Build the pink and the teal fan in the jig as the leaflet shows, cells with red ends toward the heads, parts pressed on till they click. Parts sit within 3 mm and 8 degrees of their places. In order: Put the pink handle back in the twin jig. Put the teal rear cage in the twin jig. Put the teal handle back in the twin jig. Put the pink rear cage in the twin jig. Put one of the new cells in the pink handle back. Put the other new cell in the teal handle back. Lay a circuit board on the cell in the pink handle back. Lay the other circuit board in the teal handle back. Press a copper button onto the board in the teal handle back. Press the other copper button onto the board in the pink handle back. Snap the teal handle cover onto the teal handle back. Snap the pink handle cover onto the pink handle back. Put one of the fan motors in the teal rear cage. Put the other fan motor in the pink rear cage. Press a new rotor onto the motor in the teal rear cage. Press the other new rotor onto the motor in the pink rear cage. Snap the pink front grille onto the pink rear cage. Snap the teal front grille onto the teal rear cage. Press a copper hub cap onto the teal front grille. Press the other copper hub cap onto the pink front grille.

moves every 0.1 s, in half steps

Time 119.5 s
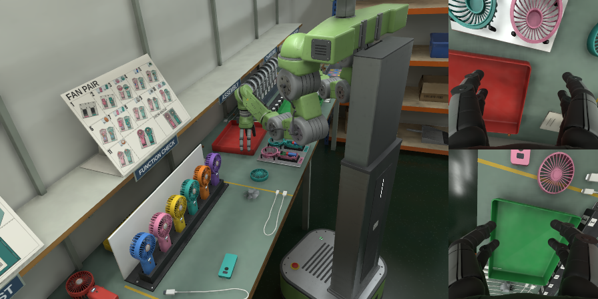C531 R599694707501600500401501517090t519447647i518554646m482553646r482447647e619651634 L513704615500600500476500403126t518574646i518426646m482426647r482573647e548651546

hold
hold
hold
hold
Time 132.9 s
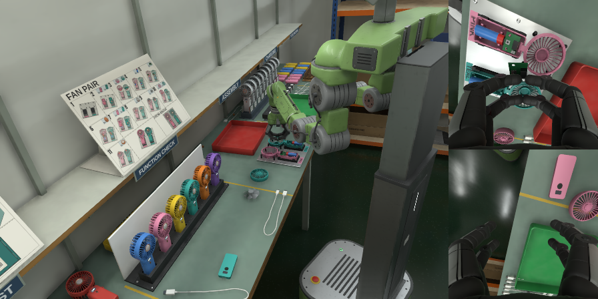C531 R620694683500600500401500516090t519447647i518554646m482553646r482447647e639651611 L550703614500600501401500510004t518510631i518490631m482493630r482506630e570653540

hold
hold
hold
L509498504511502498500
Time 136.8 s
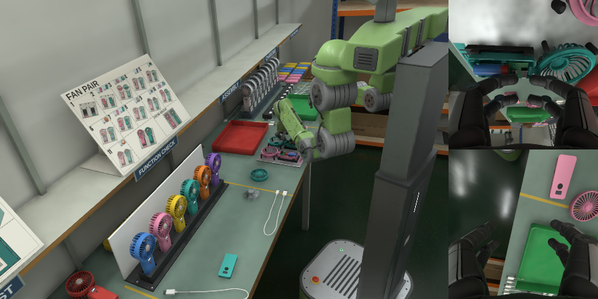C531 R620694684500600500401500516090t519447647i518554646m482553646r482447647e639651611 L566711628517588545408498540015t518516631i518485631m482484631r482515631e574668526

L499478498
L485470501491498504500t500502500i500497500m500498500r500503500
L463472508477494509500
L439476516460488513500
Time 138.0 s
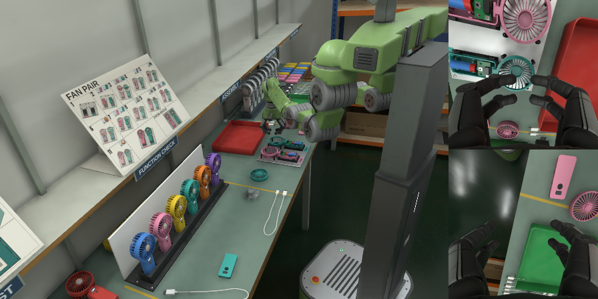C531 R620694683500600500401500516090t519447647i518554646m482553646r482447647e639651611 L546704631500600500404500527020t518518631i518482631m482483631r482518631e566646556

B503499500
B513498500
B526495499
B537493499
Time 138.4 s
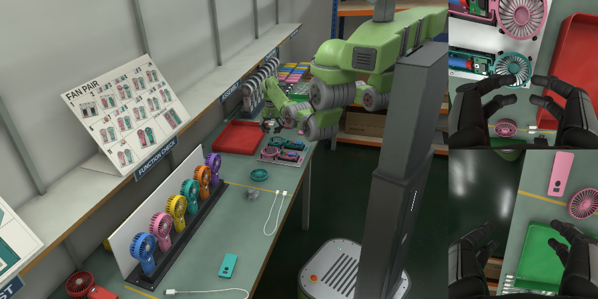C531 R618693686500600500401500516090t519447647i518554646m482553646r482447647e637651615 L544703634500600500404500527020t518518631i518482631m482483631r482518631e563646561

B543492499
B542492499
B535493498
B523495499
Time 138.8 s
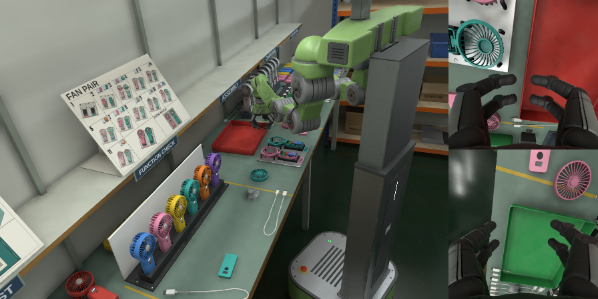C531 R608695703501600499401501517090t519447647i518554646m482553646r482447647e628651629 L533705650501600499404501528020t518518631i518482631m482483631r482518631e554646575

hold
hold
hold
hold
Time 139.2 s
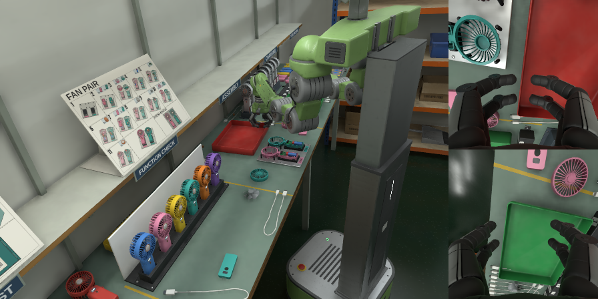C531 R608693703500600500401500517090t519447647i518554646m482553646r482447647e627651630 L534703650500600500404500528020t518518631i518482631m482483631r482518631e553646576

hold
hold
hold
hold
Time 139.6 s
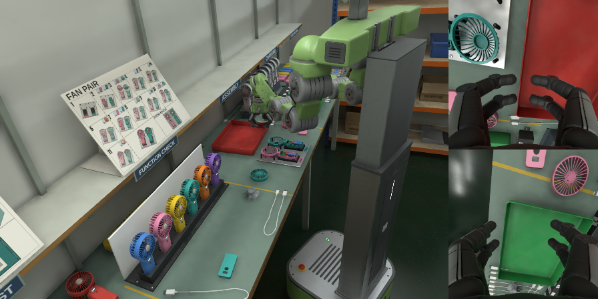C531 R607695704501600500401501517090t519447647i518554646m482553646r482447647e626651631 L533704652500600499404501528020t518518631i518482631m482483631r482518631e552646577

hold
hold
L484498496509492498500
L460500497517482496500
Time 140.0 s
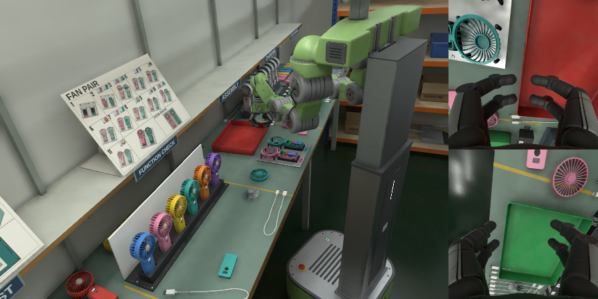C531 R608694703500600500401500517090t519447647i518554646m482553646r482447647e627651631 L532704651501600502403500526020t518518631i518482631m482483631r482518631e552647576

L426500491539468493500
L399496485560458491500
L378492478579452496500
L368488477585448504500
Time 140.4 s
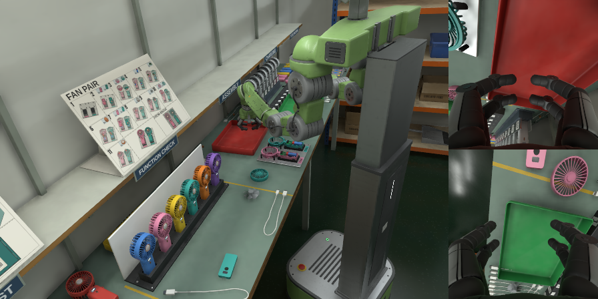C531 R607694704500600500401500517090t519447647i518554646m482553646r482447647e627651631 L513703651500592538400501499020t518518631i518482631m482483631r482518631e548658558

L363494480581438515500
L363502490567428520500
L367512496550418522500
L371516497534410520500
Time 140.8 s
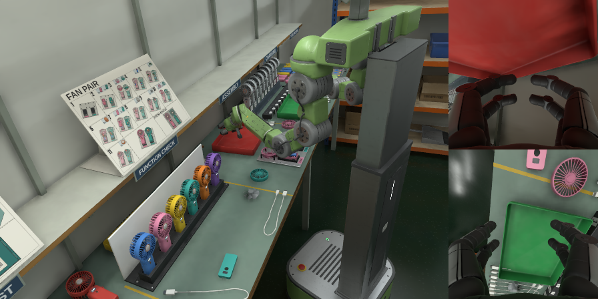C531 R608694703500600500401500517090t519447647i518554646m482553646r482447647e627651631 L484703649464564567412500452020t518518631i518482631m482483631r482518631e551670543

L378518496515406514500
L380518494501402502500
L387524492494412490500
L395534492489434479500
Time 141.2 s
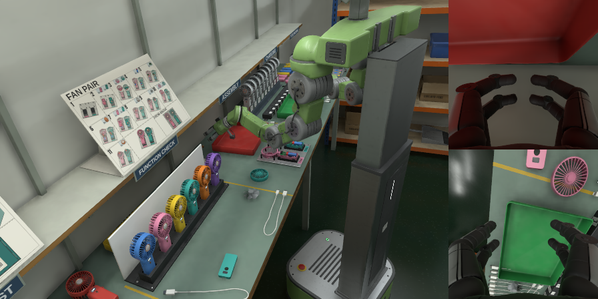C531 R608694703500600500401500517090t519447647i518554646m482553646r482447647e626651631 L459708647428561534458501409020t518518631i518482631m482483631r482518631e543664559

L420536491489460475500
L448528494491484477500
L475520494495496485500
hold
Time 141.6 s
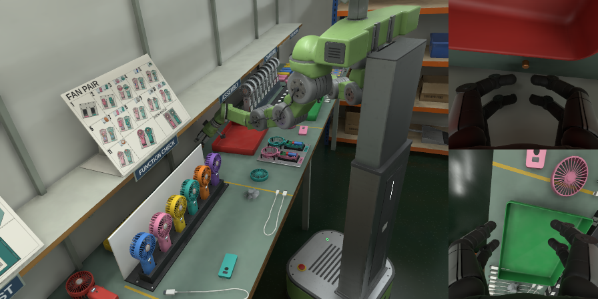C531 R607694704500600500401500517090t519447647i518554646m482553646r482447647e627651631 L446715646433572518474500403020t518518631i518482631m482483631r482518631e531651572

L501500496
hold
Lt500499500i500501500m500501500r500499500
L499506496i500502500r500498500
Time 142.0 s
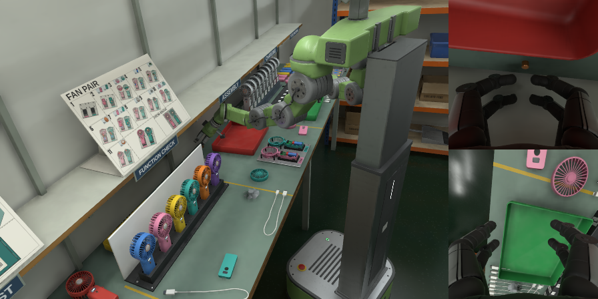C531 R608694703500600500401500517090t519447647i518554646m482553646r482447647e627651631 L446715646434573518474500403020t518518631i518482631m482483631r482518631e531651573

L499516494
L499524494i500501500
L499524496
L501518496
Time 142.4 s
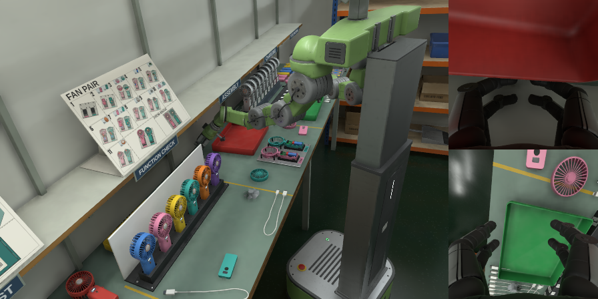C531 R608694703500600500401500517090t519447647i518554646m482553646r482447647e627651631 L446719645434573518474500403018t518517631i518484631m482483631r482516631e530651574

hold
Lt500499500
Lt500497500i500503500m500504500r500496500
Lt500495500i500505500m500506500r500495500
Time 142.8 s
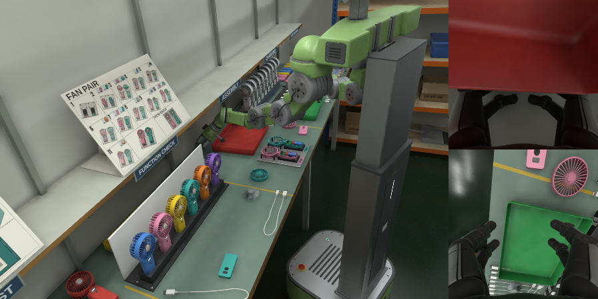C531 R608694703500600500401500517090t519447647i518554646m482553646r482447647e627651631 L446720645434573518474500403015t518516631i518485631m482485631r482515631e529650574

Li500505500r500495500
Lt500496500i500505500m500506500r500495500
Lt500501500i500501500m500506500r500495500
Lm500506500r500495500
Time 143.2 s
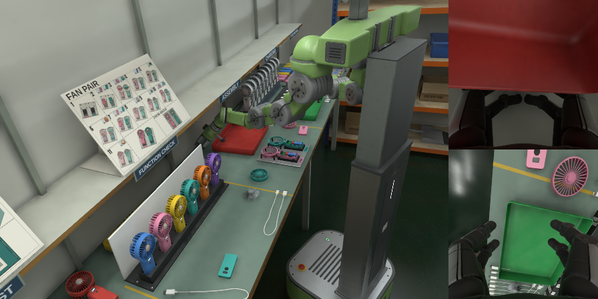C531 R608694703500600500401500517090t519447647i518554646m482553646r482447647e627651631 L446720645434573518474500403010t518513631i518488631m482492631r482509631e529650574

Lm500505499r500494499
Lt500498499i500503498m500502498r500498498
Lt500495498i500506497m500504496r500496496
Li500507497m500505496r500495496
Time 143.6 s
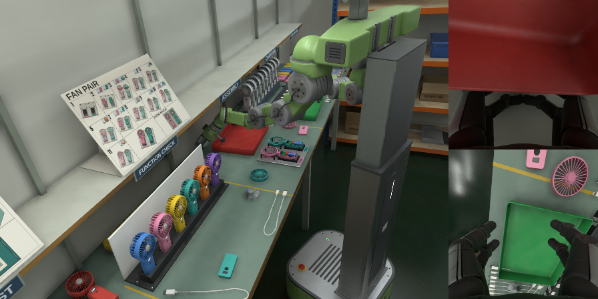C531 R608694703500600500401500517090t519447647i518554646m482553646r482447647e627651631 L446721645434573518474500403008t518513630i518489630m482494630r482507630e529650574

Lt500495498
hold
hold
L500486498500502500500
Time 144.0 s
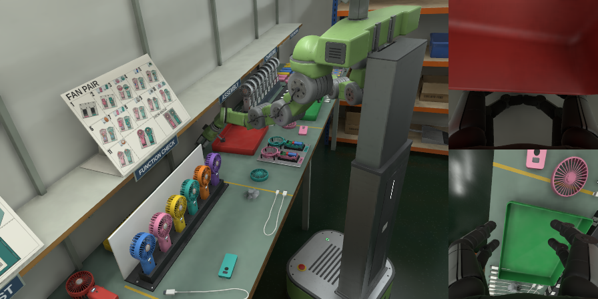C531 R608694703500600500401500517090t519447647i518554646m482553646r482447647e627651631 L446720645434573518474500403007t518512630i518489630m482494630r482506629e529651574

L505470497500506502500
L524452495503524507500m500504498r500496498e534552450
L547446491506542512500t500497498i500505498e554582418
L572442482508564516500t500496498i500506498e567590390
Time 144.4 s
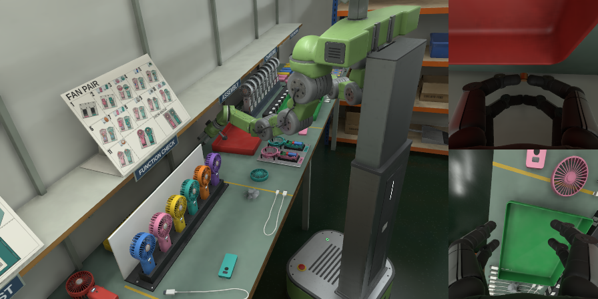C531 R607694704500600500401500517090t519447647i518554646m482553646r482447647e627651631 L451713645435571529460500409007t518512630i518489630m482494630r482506629e536660564

L587440479514580518500i500507497m500505497r500495498
L600448476518592519500
L606454476521600515500
L613462475520602511500
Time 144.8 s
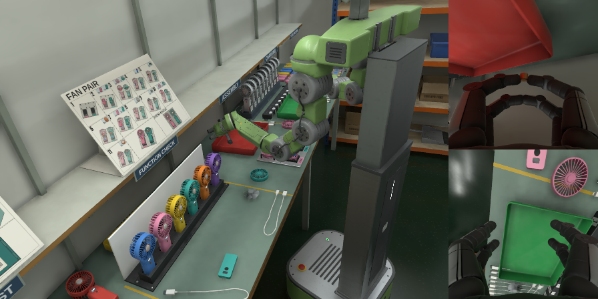C531 R608694703500600500401500517090t519447647i518554646m482553646r482447647e627651631 L474701641464558573410501456007t518512630i518489631m482494630r482506630e548672541

L617468472521602507500
L621482467516600504500
L622494463510598500500
L623506459502594499500
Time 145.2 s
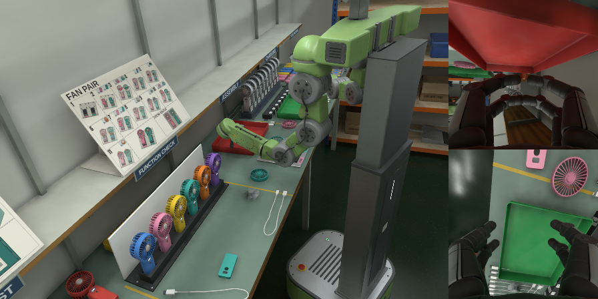C531 R607694703500600500401500517090t519447647i518554646m482553646r482447647e626651631 L500699635518551584402500522007t518512630i518489631m482494630r482506630e549674534

L621516458496590501500
L620520460491588504500
L623522465488588509500
L626518470485592513500
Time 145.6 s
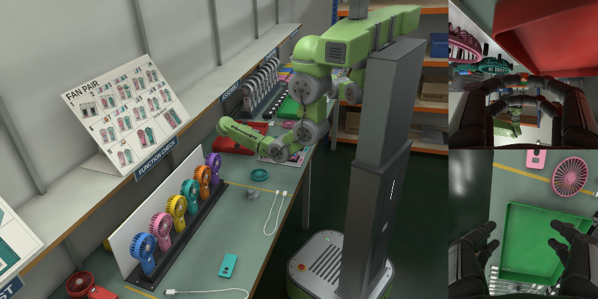C531 R607694703500600500401500517090t519447647i518554646m482553646r482447647e626651631 L526703627559558556432499573007t518512630i518489631m482494630r482506630e546672539

L631512475485598519500
L632506482487604522500
L634502488492608525500
L629500491497604522500
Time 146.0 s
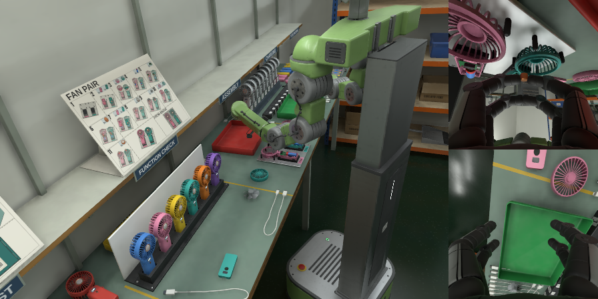C531 R607694703500600500401500517090t519447647i518554646m482553646r482447647e626651631 L553705622570571503497499600007t518512630i518489631m482494630r482506630e547665552

L620500489500592516500
L598504486500574508500
L567506485498548500500
L538506488499524496500
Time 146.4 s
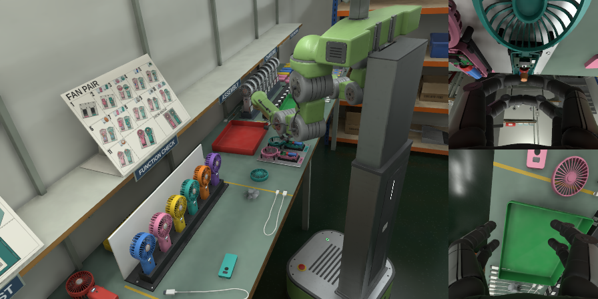C531 R608694703500600500401500517090t519447647i518554646m482553646r482447647e626651631 L571706619561574472542501591007t518512630i518489631m482494630r482506630e554654562

L514504491499508498500i500505497m500504498r500496498
Lt500498499i500504498m500502499r500498499
Lr500499499
Li500503499
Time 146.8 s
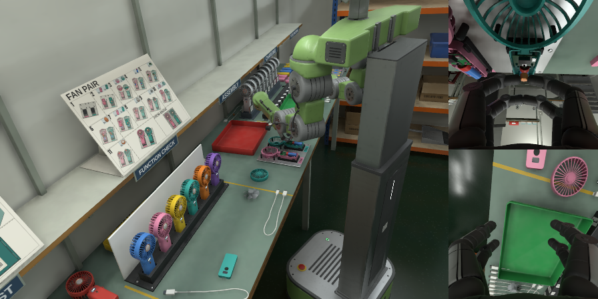C531 R607694703500600500401500517090t519447647i518554646m482553646r482447647e626651631 L572707618561573470543501590008t518513631i518489631m482494630r482507630e555653563

L500498498
hold
L500498500
hold
